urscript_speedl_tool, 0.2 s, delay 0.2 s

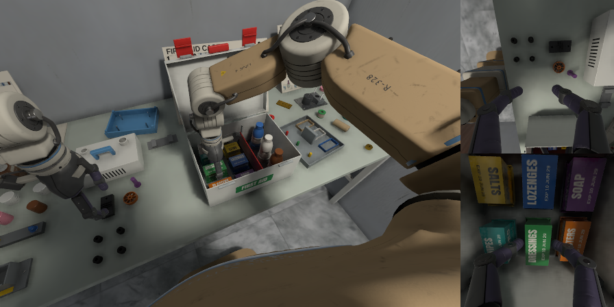R -51 520 335, 0 100 0, 37 0 -93, 46, tips 0 -32 146, 0 31 146. L -293 393 170, 0 100 0, -38 0 92, 49, tips 0 33 146, 0 -32 146. Base. Camera 566, 0 79 61, 100 0 0

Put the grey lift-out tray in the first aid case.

speedl(in_tool([0.000, -0.001, -0.113, 0.00, 0.00, 0.00]), a=5) # right
rq_move(158) # right
set_thumb([0.000, 0.000, 0.000]) # right
set_index([0.000, 0.000, 0.000]) # right
speedl(in_tool([0.000, 0.000, 0.000, 0.00, 0.00, 0.00]), a=5) # left
rq_move(156) # left
set_thumb([0.000, 0.000, 0.000]) # left
set_index([0.000, 0.000, 0.000]) # left
set_base([0.000, 0.000, 0.00])
